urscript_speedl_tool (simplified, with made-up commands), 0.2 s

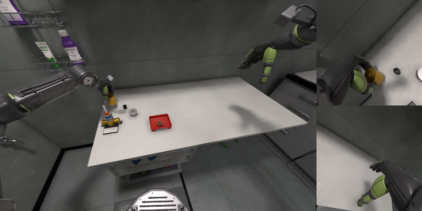R 355 187 376, 0 100 0, -2 0 100, 96, tips 15 -12 123, 21 106 124, 4 106 125, -13 107 122, -28 104 102. L -294 402 499, 0 100 0, 0 0 -100, 40, tips 15 -17 124, 24 -73 125, 6 -72 125, -10 -40 61, -21 -40 56. Camera 494, 0 69 72, 100 0 0

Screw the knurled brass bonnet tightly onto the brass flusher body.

right: speedl(in_tool([-0.001, -0.002, -0.001, 0.00, 0.00, 0.00]), a=5)
right: rq_move(0)
right: set_thumb([0.000, 0.000, 0.000])
right: set_index([0.000, 0.000, 0.000])
right: set_middle([0.000, 0.000, 0.000])
right: set_ring([0.000, 0.000, 0.000])
right: set_little([0.000, 0.000, 0.000])
left: speedl(in_tool([0.010, 0.117, -0.177, 0.00, 0.00, 0.00]), a=5)
left: rq_move(188)
left: set_thumb([0.000, 0.000, 0.000])
left: set_index([0.000, 0.000, 0.000])
left: set_middle([0.000, 0.000, 0.000])
left: set_ring([0.000, 0.000, -0.008])
left: set_little([-0.001, 0.001, -0.005])
